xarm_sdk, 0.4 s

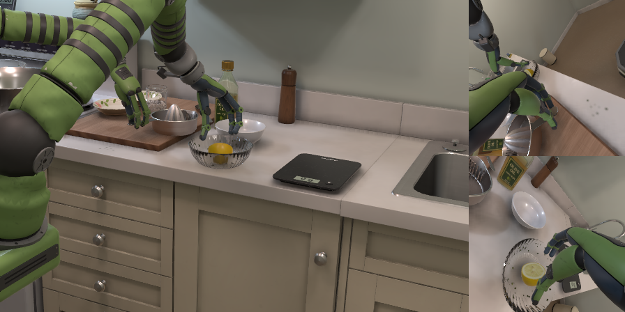R 718 -303 86, -14 -31 -94, 91 -42 0, 83, tips 15 -8 143, 23 90 144, 6 91 144. L 748 -38 68, 24 -11 -97, 40 92 0, 23, tips 15 -22 147, 24 -58 144, 6 -60 144. Camera -873 -1063 605, 87 39 -31, 42 -91 4
right.set_servo_cartesian([718.1, -302.8, 86.3, -179.9, 19.8, 65.2])
right.set_gripper_position(600)
right.move_thumb(14.8, -8.2, 143.3)
right.move_index(23.1, 90.0, 143.7)
right.move_middle(6.2, 90.5, 143.7)
left.set_servo_cartesian([748.4, -37.9, 68.4, -179.8, 15.1, 156.8])
left.set_gripper_position(163)
left.move_thumb(15.4, -21.7, 146.6)
left.move_index(23.7, -58.5, 144.5)
left.move_middle(6.4, -60.1, 144.0)

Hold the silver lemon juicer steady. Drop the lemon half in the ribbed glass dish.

right.set_servo_cartesian([679.2, -290.9, 157.6, -179.8, 19.8, 65.2])
right.set_gripper_position(616)
right.move_thumb(14.8, -9.8, 142.9)
right.move_index(23.0, 91.1, 143.7)
right.move_middle(6.1, 90.9, 143.6)
left.set_servo_cartesian([747.8, -37.4, 78.1, -179.8, 15.1, 156.8])
left.set_gripper_position(292)
left.move_thumb(15.4, -12.6, 146.6)
left.move_index(22.7, -68.5, 144.4)
left.move_middle(6.4, -68.4, 143.9)
